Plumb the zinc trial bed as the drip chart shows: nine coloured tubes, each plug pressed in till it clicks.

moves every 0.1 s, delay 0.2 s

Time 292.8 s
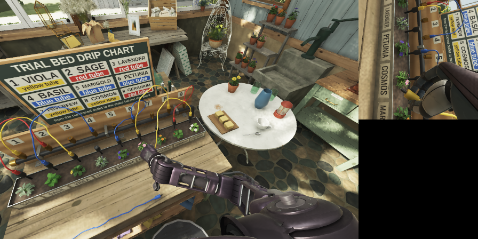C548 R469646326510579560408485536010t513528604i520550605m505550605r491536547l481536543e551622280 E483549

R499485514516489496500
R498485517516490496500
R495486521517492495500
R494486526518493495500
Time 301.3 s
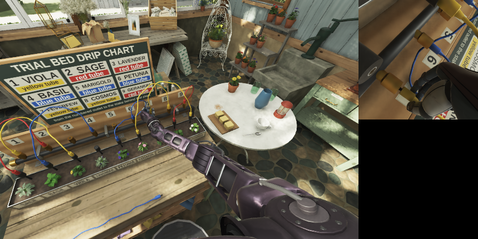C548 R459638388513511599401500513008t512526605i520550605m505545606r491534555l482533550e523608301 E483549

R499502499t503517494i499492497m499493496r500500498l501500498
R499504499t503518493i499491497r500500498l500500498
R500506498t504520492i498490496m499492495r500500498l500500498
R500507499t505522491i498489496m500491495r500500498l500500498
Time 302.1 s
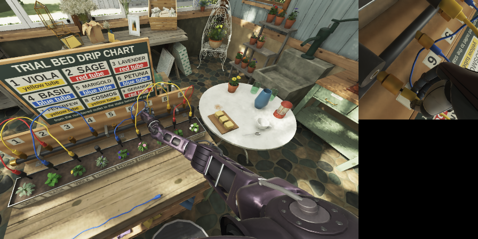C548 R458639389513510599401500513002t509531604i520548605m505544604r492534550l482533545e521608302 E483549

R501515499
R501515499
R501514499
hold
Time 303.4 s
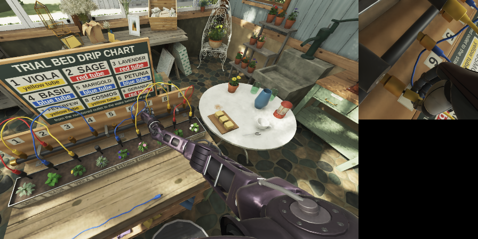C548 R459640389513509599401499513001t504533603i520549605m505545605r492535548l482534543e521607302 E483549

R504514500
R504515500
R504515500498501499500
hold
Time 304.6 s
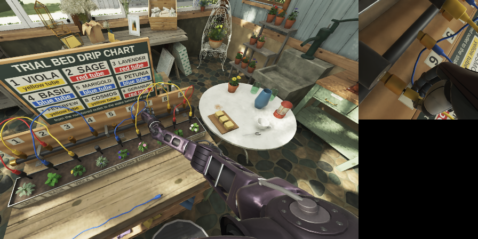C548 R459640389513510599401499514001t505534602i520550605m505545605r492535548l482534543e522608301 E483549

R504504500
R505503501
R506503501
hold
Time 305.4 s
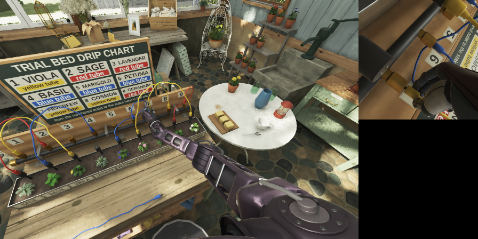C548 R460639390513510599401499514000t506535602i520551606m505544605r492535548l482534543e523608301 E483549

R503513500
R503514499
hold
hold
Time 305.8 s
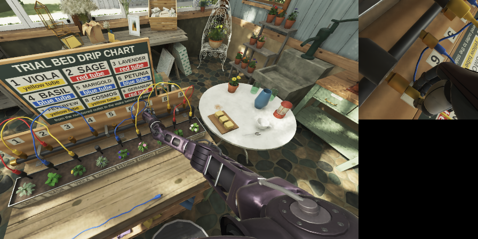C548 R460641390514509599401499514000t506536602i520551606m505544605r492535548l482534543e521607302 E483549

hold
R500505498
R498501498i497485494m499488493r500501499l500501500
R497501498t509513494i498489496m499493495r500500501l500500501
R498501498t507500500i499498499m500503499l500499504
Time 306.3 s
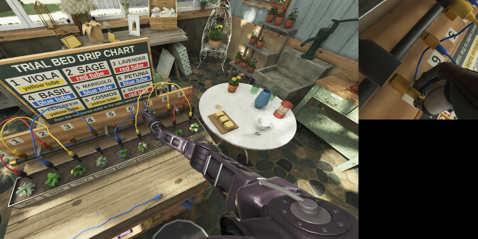C548 R460641390514509599401499514000t505536602i520551606m505544605r492535548l482534543e521607302 E483549

Rt506490502i500504500m500510500r500499504
Rt507489502i500505500m501511501r500499504
Rt507489502
Rt503495501m500503501l500500501
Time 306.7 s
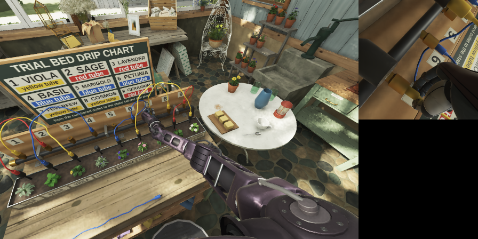C548 R459640390514510598401500514005t507532603i520552605m505548604r492535550l482533546e521607301 E483549

Rt500499500r500500502l500500501
R499499497t499499500i500502500m500502500l500500501
R499497488r500500502l501500501
R499494478r500500502l501500501
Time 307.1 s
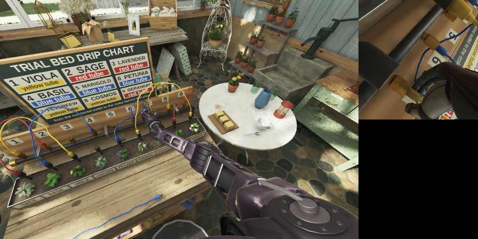C548 R460641389514511598401500514021t514522605i520555605m505556606r492534553l482533548e521607301 E483549

R502491468499501501500l500500501
R506490462498502502500l500500501e530518483
R511490456497503503500
R514492452496503503500
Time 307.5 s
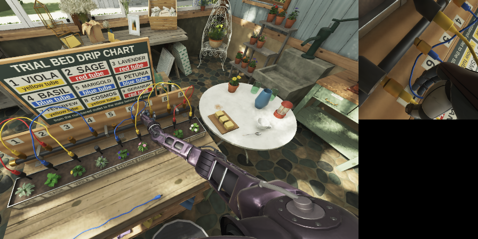C548 R459640384514511598401500514023t513522605i520557605m505557605r492534555l482533549e527613296 E483549

R518494449494505505500
R520497447492507506500
R521501447490508508500e523514470
R521504447488509509500e520513468
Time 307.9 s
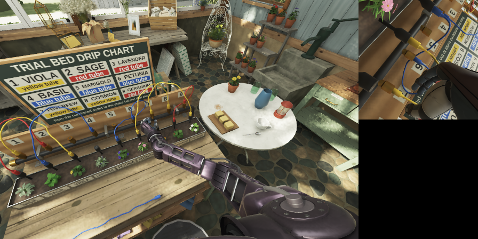C548 R465636364518519597402496519023t513521605i520557605m505557605r492534556l482533550e540619288 E483549

R520507451488510509500e515513466
R519510455488511509500e511512465
R516511462489510509500
R512509470490508508500
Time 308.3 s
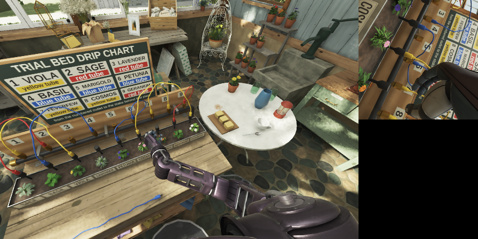C548 R473638346524534591405489529023t513521605i520557605m505557605r492534556l482533550e548625276 E483549

R508507479493506505500
R505505486495505503500
R502504493
R500502498499501501500
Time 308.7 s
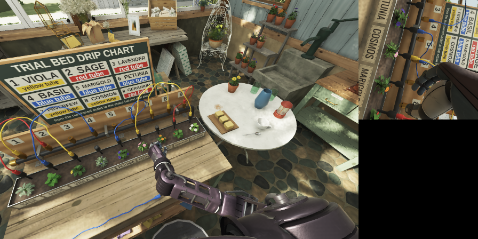C548 R480642331529551581411484542023t513521605i520557605m505557605r492534556l482533550e551627266 E483549

R499500500
hold
hold
hold
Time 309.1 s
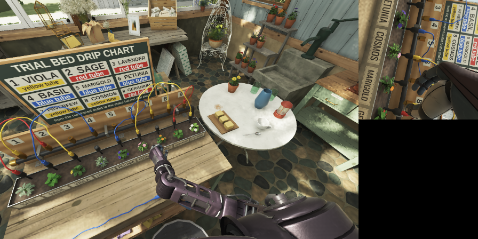C548 R480643329530553579412484545023t513521605i520557605m505557605r492534556l482533550e551628264 E483549

hold
R499501500
hold
R499501500
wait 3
B500504505
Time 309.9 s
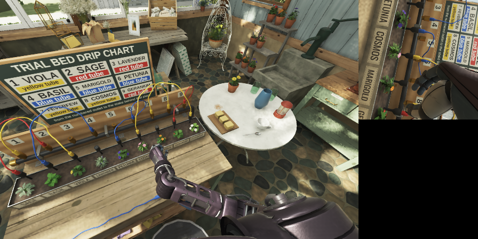C548 R481643329530553579412484545023t513521605i520557605m505557605r492534556l482533550e551628264 E483549

B500515518
R497500500 B500530536
B499543552
B499549560
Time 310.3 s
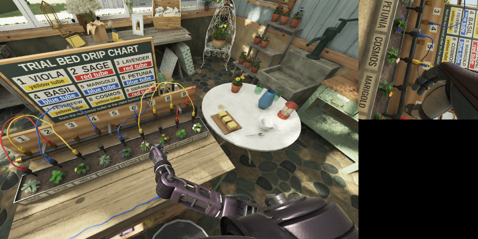C548 R479643329530553579412483545023t513521605i520557605m505557605r492534556l482533550e551628263 E483549

B499550561
B499544553
B499532539
B499515519
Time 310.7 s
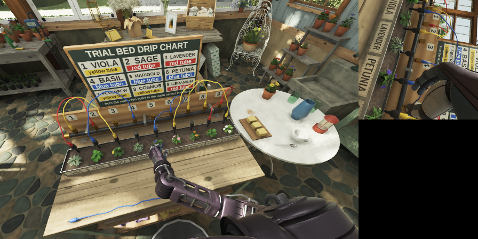C548 R481643329531553579412484545023t513521605i520557605m505557605r492534556l482533550e555628263 E483549

hold
hold
hold
hold
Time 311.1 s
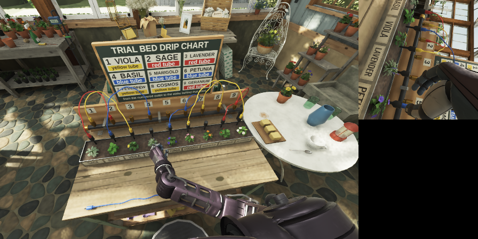C548 R481643329531553579412484545023t513521605i520557605m505557605r492534556l482533550e552628264 E483549

hold
hold
hold
hold
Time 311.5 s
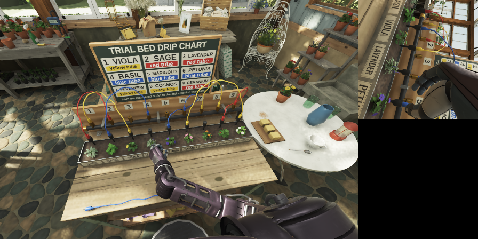C548 R480643329531553579412484545023t513521605i520557605m505557605r492534556l482533550e551628264 E483549

hold
hold
R501500497501501502500
R505500495502503504500
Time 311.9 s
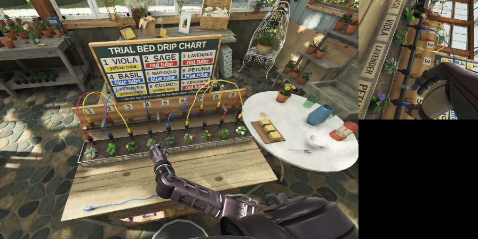C548 R480643329530553579412484545023t513521605i520557605m505557605r492534556l482533550e551628264 E483549

R511501490504506507500
R516502486505509510500
R519503483504510513500
R522504481503511515500
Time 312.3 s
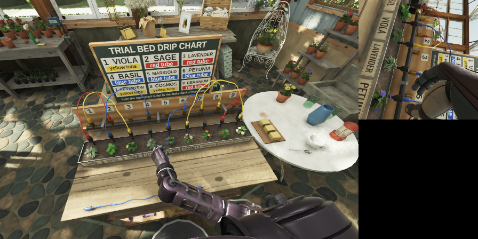C548 R484644327531553579416476549023t513521605i520557605m505557605r492534556l482533550e553628260 E483549

R524504481500511516500
R524504481497511516500
R523505482494510516500
R522505482492509515500e517493481
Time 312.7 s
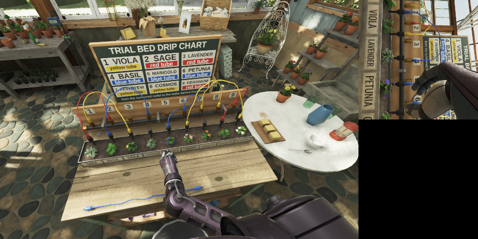C548 R493645320531558575431459560023t513521605i520557605m505557605r492534556l482533550e558628249 E483549

R522505483489509514500
R521506484488508513500
R519507486486508511500
R518507487485508510500
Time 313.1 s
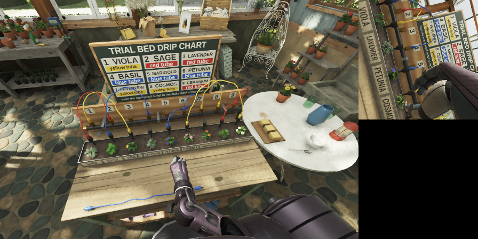C548 R502648312526573564449455573023t513521605i520557605m505557605r492534556l482533550e564625241 E483549

R517508488484508509500
R517509489484507509500
R516509490483507508500e509494493
R515510491483507507500e503496489
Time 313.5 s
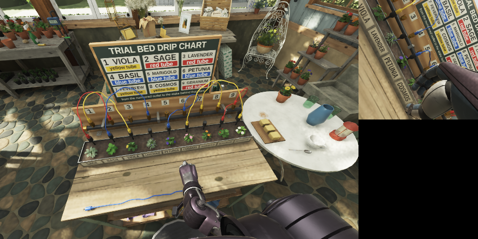C548 R509651307521586547462463585023t513521605i520557605m505557605r492534556l482533550e569623236 E483549

R514512491483507506500e498499486
R513514491483507505500e496500488
R511516492484507504500e498500494
R509518494486506503500e500499500
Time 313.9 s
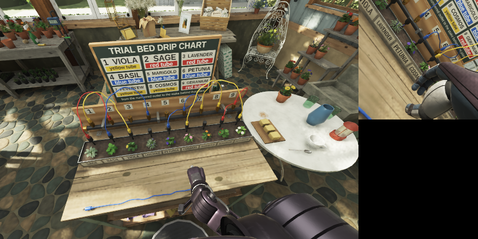C548 R516656302514597521474483595023t513521605i520557605m505557605r492534556l482533550e571621232 E483549

R506520497490504502500
R504518498494502501500
R501512499
R500505499499500500500
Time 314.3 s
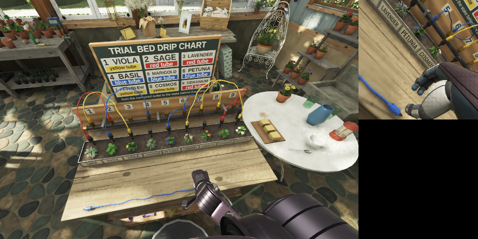C548 R519663299511599503482499598023t513521605i520557605m505557605r492534556l482533550e571621230 E483549

hold
hold
hold
R498510500500501500500t500503499i500498499m500498499
R497520500t500509498i500496499m500496499r500500499l500500499
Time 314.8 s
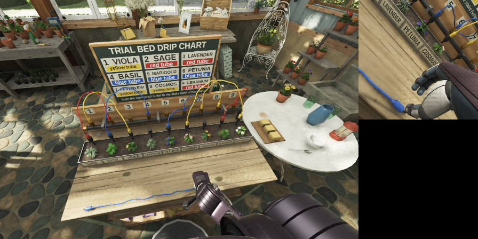C548 R520665298511599502482500598023t513521605i520557605m505557605r492534556l482533550e571621231 E483549

R498526500500501499500t500503500i500499500m500499500r500500499l501500500
R500526501t500506499i499497500m500497499r500500499l500500499
R501522500t500497501i500502501m500501501r500500501l500500501
R501518500t500503499i500498499m500497499r499500500l500500501
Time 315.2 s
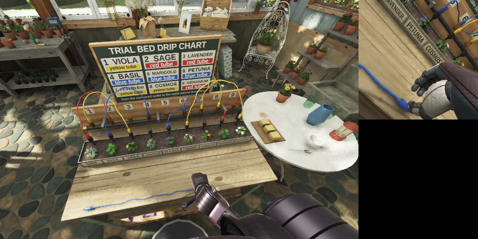C548 R519672298511599502483500599015t513527604i520555605m505555605r492534555l482533549e569621230 E483549

R501513500t500496501i501500500m500500501r500500501
R500510501
Ri500501501
R499502500
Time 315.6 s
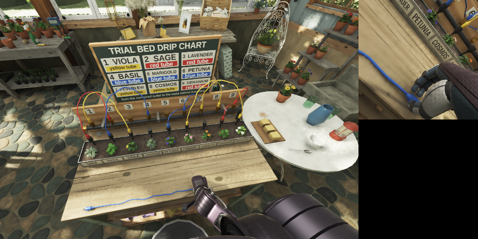C548 R520679298511599502483500599013t513527604i520554605m505553605r491534555l482533550e568622229 E483549

hold
Rt500505500i500496500m500494500
hold
Rt500505500i500495500m500494500
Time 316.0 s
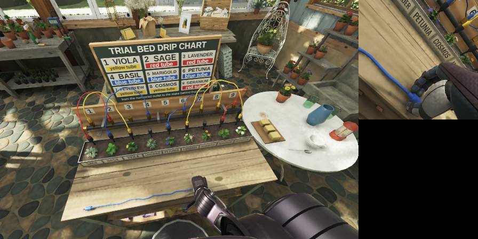C548 R520680299511599502483500599017t513524605i520554605m505554606r492534556l482533550e568622230 E483549

Rt500500499i500494500m500499499
Ri500494500
Ri500493500
Rt500503499i499497499m500498499
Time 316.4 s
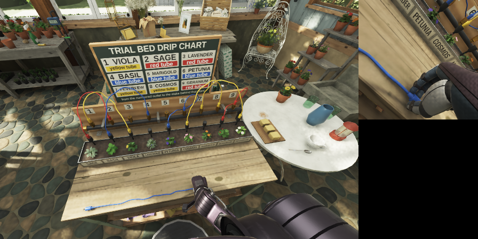C548 R520680299511599502483499599011t513526605i520549606m505550606r492534556l482533550e568622229 E483549

Rt501511497i499496497m500495498r500500498l500500499
Rt502517495i498493496m499492497l500500498
Rt502518495i498492496r500500497l501500498
Rt502516495i498491496l501500498
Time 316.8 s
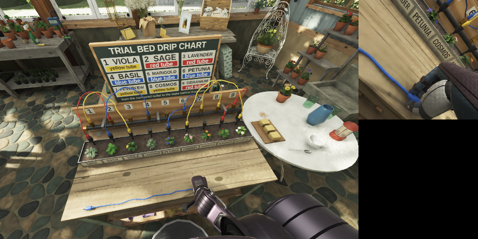C548 R520680299511599502483499599008t513527604i520547606m506549605r492534555l482533550e568622229 E483549

Rm500492497r500500498l501500498
Rt501516494r500500498l500500498
Rr500500498l500500498
hold
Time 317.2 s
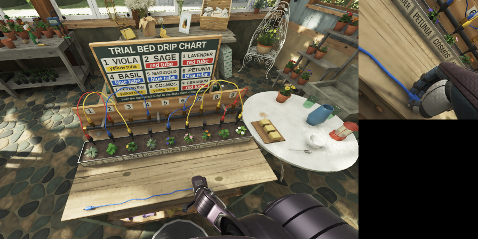C548 R520680299511599502483500599007t513528604i520547606m505549605r492534552l483533547e568622229 E483549

R500500500r500500498l500500498
R500494500500501501500
R501485501500501502500m499491496r500500498l500501498
R504475502501502505500
R507468505502503508500e519490499
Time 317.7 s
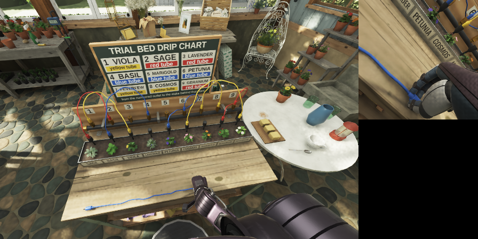C548 R520680299511599502483500599007t513528604i520547606m505549605r492534550l482533544e568622229 E483549

R511464509504505512500r499501499l500501499e525486500
R514464513504506515500e528483500
R517466518505506517500e528482501
R518469521505506518500
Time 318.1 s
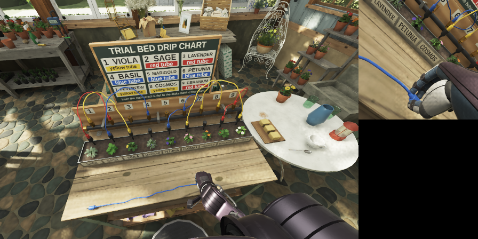C548 R523668301500600505488495599007t513528604i520547606m505549605r492534548l482534543e575618229 E483549

R520474524505506518500r500501499
R520478527505507518500
R521481529505507518500
R521483530505507518500
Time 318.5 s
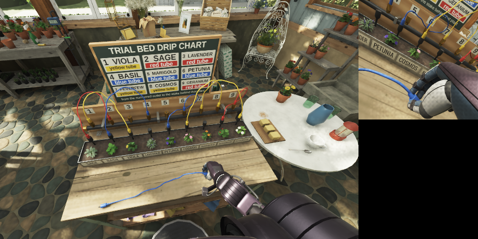C548 R528656307480597511497488599007t513528604i520547606m505549605r491535548l482535543e585611230 E483549

R520484531505506518500
R520486531505507518500
R519487532506507518500
R518489532506507518500
